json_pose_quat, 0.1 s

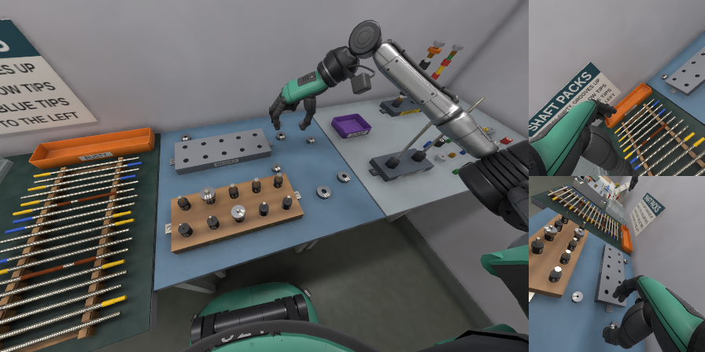R 537 -167 115, 5 1 -100, 24 97 3, 53, tips 15 12 124, 23 81 126, 7 81 126, -10 40 66, -22 39 59. L 408 386 247, 0 0 -100, -100 0 0, 96, tips 15 12 123, 21 -106 124, 4 -106 125, -13 -107 122, -28 -104 102. Camera 165 -15 420, 57 -14 -81, -18 -98 4
{"right": {"position": [0.537, -0.167, 0.115], "rotation": [0.024, 0.122, 0.992, 0.010], "gripper": 0.053, "thumb": [0.015, 0.012, 0.124], "index": [0.023, 0.081, 0.126], "middle": [0.007, 0.081, 0.126], "ring": [-0.010, 0.040, 0.066], "little": [-0.022, 0.039, 0.059]}, "left": {"position": [0.408, 0.386, 0.247], "rotation": [0.000, 0.707, -0.707, 0.001], "gripper": 0.096, "thumb": [0.015, 0.012, 0.123], "index": [0.021, -0.106, 0.124], "middle": [0.004, -0.106, 0.125], "ring": [-0.013, -0.107, 0.122], "little": [-0.028, -0.104, 0.102]}}

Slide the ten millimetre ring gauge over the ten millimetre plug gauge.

{"right": {"position": [0.582, -0.203, 0.115], "rotation": [0.020, 0.177, 0.984, 0.004], "ring": [-0.010, 0.040, 0.065], "little": [-0.021, 0.039, 0.059]}}
